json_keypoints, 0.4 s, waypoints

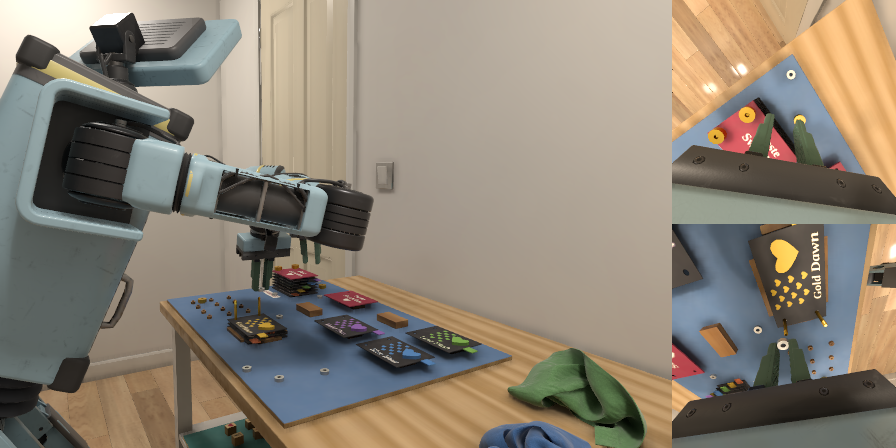R 391 46 99, 1 23 -97, -100 3 0, 15. L 652 281 94, 14 12 -98, 67 -74 1, 28. Base. Camera -22 -947 358, 52 85 -11, 85 -53 1
{"right": {"points": [390.1, 18.8, 215.7, 408.3, 45.8, 98.9, 373.7, 46.7, 98.9]}, "left": {"points": [635.2, 267.0, 212.1, 668.2, 263.6, 94.3, 635.7, 299.3, 94.0]}, "base": [0.0, 0.0, 0.000]}

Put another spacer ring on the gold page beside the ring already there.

{"right": {"points": [386.9, 21.1, 215.7, 397.3, 48.5, 98.9, 377.3, 48.7, 98.9]}, "left": {"points": [680.6, 313.9, 173.5, 715.8, 310.2, 56.4, 689.4, 350.6, 57.1]}}
